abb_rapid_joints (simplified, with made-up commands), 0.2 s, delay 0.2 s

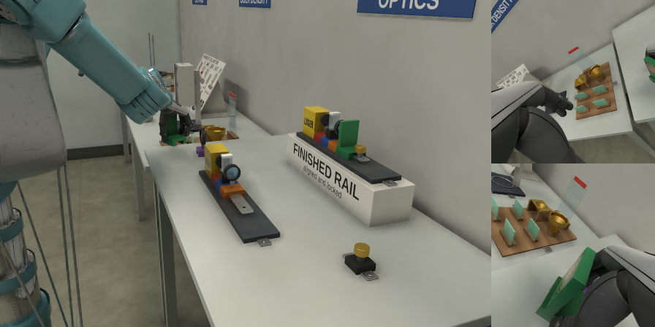R joints 48 1 -61 66 9 -63 68, 556 36 70, 2 19 -98, 100 -8 0, 45, tips 15 16 124, 21 76 125, 4 76 125. L joints 28 9 1 128 10 -114 6, 453 251 261, 0 0 -100, -100 0 0, 96, tips 15 12 123, 21 -106 124, 4 -106 125. Torso joints 388. Base. Camera -260 -945 466, 71 60 -36, 65 -76 1
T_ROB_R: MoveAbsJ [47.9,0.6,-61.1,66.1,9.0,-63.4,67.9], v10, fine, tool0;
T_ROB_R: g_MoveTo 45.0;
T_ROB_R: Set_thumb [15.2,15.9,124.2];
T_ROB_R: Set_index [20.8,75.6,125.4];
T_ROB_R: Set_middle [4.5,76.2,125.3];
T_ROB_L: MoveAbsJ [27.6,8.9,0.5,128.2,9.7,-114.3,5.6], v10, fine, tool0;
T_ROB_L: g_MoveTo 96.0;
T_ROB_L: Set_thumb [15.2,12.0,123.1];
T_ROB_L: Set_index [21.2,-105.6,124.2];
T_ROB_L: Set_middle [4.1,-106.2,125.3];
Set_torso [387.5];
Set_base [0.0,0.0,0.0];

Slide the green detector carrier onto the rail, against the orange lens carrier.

T_ROB_R: MoveAbsJ [48.0,10.1,-57.9,88.1,12.1,-79.8,70.0], v500, fine, tool0;
T_ROB_R: g_MoveTo 30.0;
T_ROB_R: Set_thumb [18.1,50.0,114.3];
T_ROB_R: Set_index [20.1,52.6,119.5];
T_ROB_R: Set_middle [4.9,63.3,122.1];
T_ROB_L: MoveAbsJ [27.5,8.9,0.4,128.2,9.6,-114.3,5.7], v10, fine, tool0;
